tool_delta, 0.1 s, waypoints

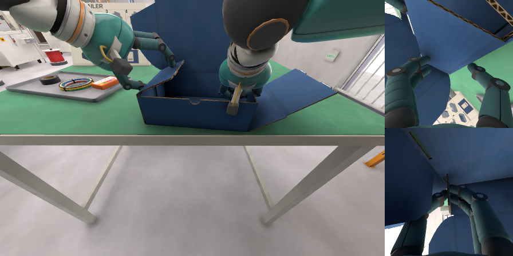R 123 153 325, 25 70 67, -94 -1 35, 0, tips 0 -7 145, 12 7 146, -12 7 146. L -89 101 332, 48 62 62, -71 69 -14, 72, tips 0 46 146, 12 -43 147, -12 -43 147. Base. Head 0 40. Camera 196, 0 64 77, 100 0 0

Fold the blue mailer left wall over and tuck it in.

R501499503501501500500t500521489i500476485m500485494 L503502509496492515492t500495500i500504500m500503500 B500500500 E501500
